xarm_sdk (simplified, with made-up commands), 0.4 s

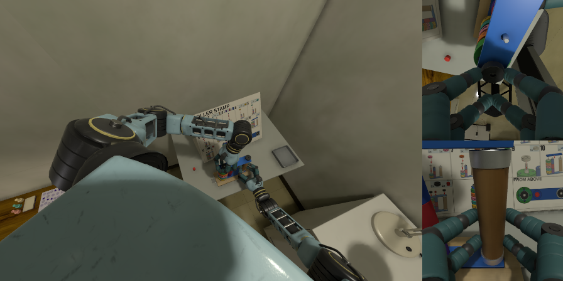R 435 85 71, 50 85 -14, 86 -50 0, 25, tips 19 -22 130, 19 20 130, -19 19 129, -19 -19 130. L 317 155 184, -32 7 -95, -22 -97 0, 21, tips 19 19 130, 19 -18 131, -19 -6 130, -19 5 130. Base. Head 39 58. Camera 107 45 787, 41 34 -85, 63 -77 0
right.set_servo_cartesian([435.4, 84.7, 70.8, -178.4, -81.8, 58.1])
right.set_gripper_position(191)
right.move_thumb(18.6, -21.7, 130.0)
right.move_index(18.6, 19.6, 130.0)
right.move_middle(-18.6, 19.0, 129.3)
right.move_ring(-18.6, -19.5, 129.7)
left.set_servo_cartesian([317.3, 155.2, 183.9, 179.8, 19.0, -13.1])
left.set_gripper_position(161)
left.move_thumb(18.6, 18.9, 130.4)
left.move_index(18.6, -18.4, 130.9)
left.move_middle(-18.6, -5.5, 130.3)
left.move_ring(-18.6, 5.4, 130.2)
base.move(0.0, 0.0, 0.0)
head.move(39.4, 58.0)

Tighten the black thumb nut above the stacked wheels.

right.set_servo_cartesian([435.4, 84.7, 71.0, -178.9, -82.0, 58.7])
right.set_gripper_position(74)
right.move_thumb(18.6, -5.3, 124.6)
right.move_index(19.1, -10.0, 114.5)
right.move_middle(-17.6, -6.1, 118.3)
right.move_ring(-17.6, 9.5, 114.8)
left.set_servo_cartesian([319.8, 160.6, 184.0, 180.3, 18.9, -37.0])
left.set_gripper_position(31)
left.move_thumb(18.6, -12.1, 112.5)
left.move_index(18.6, 26.6, 97.9)
left.move_middle(-18.6, 33.5, 95.3)
left.move_ring(-18.6, -33.6, 95.2)
head.move(39.3, 58.0)
